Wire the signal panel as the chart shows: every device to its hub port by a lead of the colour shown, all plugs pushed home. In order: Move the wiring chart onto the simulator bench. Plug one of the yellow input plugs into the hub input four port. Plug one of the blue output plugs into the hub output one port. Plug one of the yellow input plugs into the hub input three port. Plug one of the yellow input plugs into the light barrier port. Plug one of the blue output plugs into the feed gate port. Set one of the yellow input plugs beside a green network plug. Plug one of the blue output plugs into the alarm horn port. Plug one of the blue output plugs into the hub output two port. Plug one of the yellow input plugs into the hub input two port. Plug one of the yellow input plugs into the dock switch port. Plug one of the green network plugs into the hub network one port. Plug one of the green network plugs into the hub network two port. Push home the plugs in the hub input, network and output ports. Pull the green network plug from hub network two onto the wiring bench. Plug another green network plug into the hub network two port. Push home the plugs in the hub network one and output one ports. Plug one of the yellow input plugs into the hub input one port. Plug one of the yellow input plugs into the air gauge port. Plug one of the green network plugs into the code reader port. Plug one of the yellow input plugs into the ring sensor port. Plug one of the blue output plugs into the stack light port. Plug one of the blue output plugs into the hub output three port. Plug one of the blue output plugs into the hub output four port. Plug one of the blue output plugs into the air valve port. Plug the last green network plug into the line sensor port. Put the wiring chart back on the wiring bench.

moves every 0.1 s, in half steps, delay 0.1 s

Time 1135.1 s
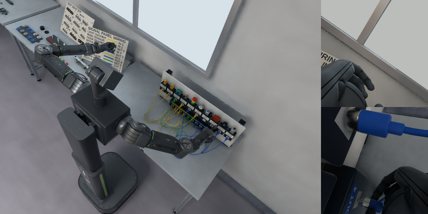C552 R629836446498565576555565447004t515525591i517546593m505538553r492536547l482535543e562764381 L449749566596526490490500401014t514479591i514442591m505463562r492467556l482467550e352718498

Rt502508496i501491495
Rt502509496m500500499l500500499
R500498500t502510495i502489493
R502494499t503511495i503488493
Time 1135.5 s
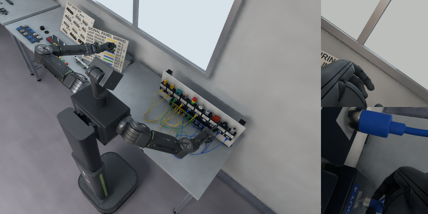C552 R629836446498564576555565447004t515525591i515546593m505538553r492536547l482535543e562764381 L449749566596526490490500401014t514479591i514442591m505463562r492467556l482467550e352718498

R502490499
R502486499t503511495i502487492
R500486497
R500488500
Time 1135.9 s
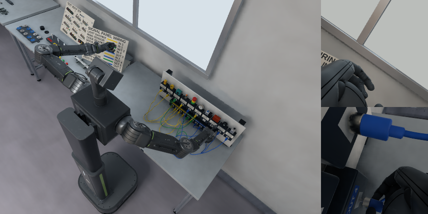C552 R629835446498565576555565447003t515526590i515546593m505538552r492536547l481535543e562763381 L449749566596526490490500401014t514479591i514442591m505463562r492467556l482467550e352718498

Rt500511495
hold
hold
hold
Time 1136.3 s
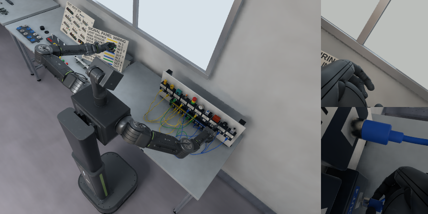C552 R629834446498565576555565447003t515526590i515546593m505538552r492536547l481535542e562763380 L449749566596526490490500401014t514479591i514442591m505463562r492467556l482467550e352718498

hold
hold
hold
hold
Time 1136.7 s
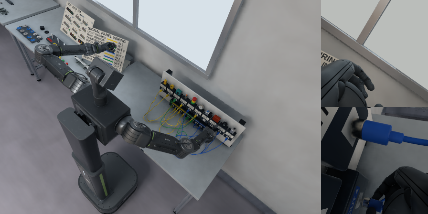C552 R630834446498565576555565447003t515526590i515546593m505538552r492536547l481535542e562763380 L449749566596526490490500401014t514479591i514442591m505463562r492467556l482467550e352718498

hold
hold
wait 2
R497496503503506497500t502514493i504483488
R495496504505512496500t501515492i504482487
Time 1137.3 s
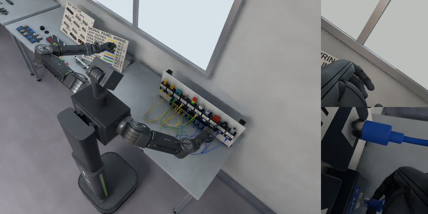C552 R630834446498565576554565447003t515526590i515546593m505538552r492536547l481535542e562763380 L449749566596526490490500401014t514479591i514442591m505463562r492467556l482467550e352718498

R497496505505512496500
R500494506
R502494509
R503494510
